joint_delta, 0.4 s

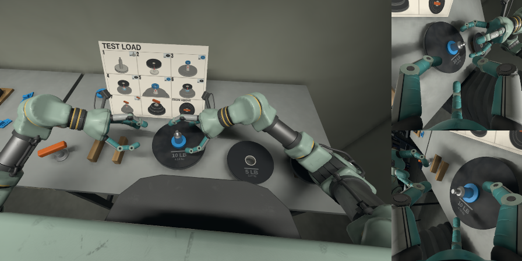R joints 41 24 -54 110 -128 75 -48, 421 72 121, 0 80 -61, 0 -61 -80, 107, tips 0 -62 147, 54 31 147, -53 30 147. L joints 6 51 -2 121 -109 88 -72, 389 219 155, 20 -79 -58, 14 -56 82, 67, tips 0 43 146, 35 -20 146, -35 -20 146. Torso joints 422. Base. Head 5 56. Camera 96 8 625, 55 4 -83, 8 -100 0

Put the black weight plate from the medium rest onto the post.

R515649570607606549476472t500510500i484490500m516490500 L588454413563422528599484t500490499i490506499m511506499 B500500500 E500500
